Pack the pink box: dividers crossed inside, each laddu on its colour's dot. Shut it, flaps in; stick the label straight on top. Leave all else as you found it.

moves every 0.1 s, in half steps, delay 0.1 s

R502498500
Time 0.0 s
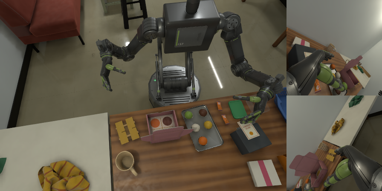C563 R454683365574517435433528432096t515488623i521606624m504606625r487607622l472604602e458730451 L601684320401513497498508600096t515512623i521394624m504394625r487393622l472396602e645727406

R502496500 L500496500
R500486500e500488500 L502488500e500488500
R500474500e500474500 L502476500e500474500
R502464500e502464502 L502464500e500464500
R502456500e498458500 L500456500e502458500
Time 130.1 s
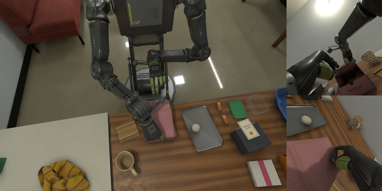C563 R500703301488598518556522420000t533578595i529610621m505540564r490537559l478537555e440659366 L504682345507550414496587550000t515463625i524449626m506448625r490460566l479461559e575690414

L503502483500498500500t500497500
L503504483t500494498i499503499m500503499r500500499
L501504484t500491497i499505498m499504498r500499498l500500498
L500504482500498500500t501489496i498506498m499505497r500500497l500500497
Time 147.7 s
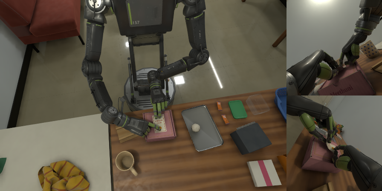C563 R493709304533593486590464476000t532578595i529613620m505540564r490537559l478537555e421673380 L505698319508556417490583555001t514463624i524447625m506446625r490458557l478459552e570687404

Lt501510500r500500504l501502503
Ri500494502 Lt501509500r500501503l501502503
Lr500500502l500500505
Ri500494502 Lt501503501r500500502l500500503
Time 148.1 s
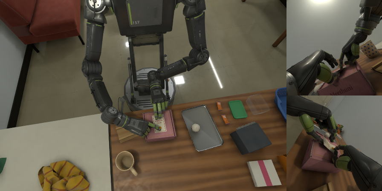C563 R493709304534593487590464476000t532578595i529612620m505540564r490537559l478537555e421673380 L505698319509556417490583555020t515473624i524438625m506438625r490458561l479461555e570687404

Ri500494502 L501498506t501506501i500496500m500495500r500500502l500500503
L499498515r500500502
Ri500493503 L499498523r500500502
L498498529
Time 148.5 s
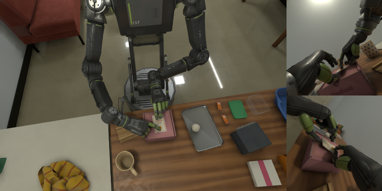C563 R493709304534593487590464476000t532578595i530611620m505540564r490537559l478537555e421673380 L506698319509556417490583555027t515476624i524435625m506434625r490458563l478461559e570688404

Ri497493503 L497498535t500503500r500501501
R498506500501502504500i496492503 L497496544r500501501
L498492547t500501500
Ri496491503 L497490546t500497500r500501501e506506517
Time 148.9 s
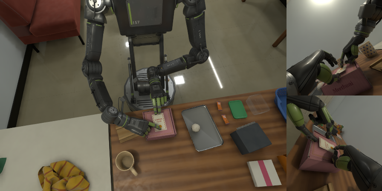C563 R493709304534593487590464476000t532578595i531612621m505540564r490537559l478537555e421673380 L505697328508556417490583555030t516479624i524434625m506433625r490459565l478461559e571690409

Ri496491503 L500492539t500494500e504504511
Ri496491503 L499496523
Ri496491503 Lt499497500
hold
